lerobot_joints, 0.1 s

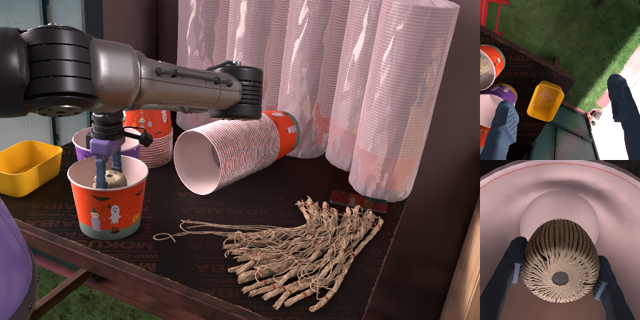R joints 57 65 -78 107 72 -78 -18, 426 -355 105, 0 0 -100, -87 50 0, 70. L joints 114 6 -88 80 -67 98 -104, 444 -29 447, 0 0 -100, 0 100 0, 100. Torso joints 154. Camera -610 -257 659, 84 -33 -42, -33 -94 8
{"right_j1.pos": 57.4, "right_j2.pos": 65.0, "right_j3.pos": -77.8, "right_j4.pos": 106.9, "right_j5.pos": 71.9, "right_j6.pos": -77.5, "right_j7.pos": -17.7, "right_grip.pos": 70, "left_j1.pos": 113.8, "left_j2.pos": 5.9, "left_j3.pos": -88.3, "left_j4.pos": 80.4, "left_j5.pos": -67.2, "left_j6.pos": 97.7, "left_j7.pos": -103.5, "left_grip.pos": 100, "t1.pos": 154.5}

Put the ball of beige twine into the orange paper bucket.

{"right_j1.pos": 54.8, "right_j2.pos": 63.5, "right_j3.pos": -78.8, "right_j4.pos": 104.5, "right_j5.pos": 69.6, "right_j6.pos": -74.3, "right_j7.pos": -17.9, "right_grip.pos": 60, "left_j1.pos": 113.8, "left_j2.pos": 5.9, "left_j3.pos": -88.3, "left_j4.pos": 80.5, "left_j5.pos": -67.2, "left_j6.pos": 97.7, "left_j7.pos": -103.5, "left_grip.pos": 100, "t1.pos": 154.6}
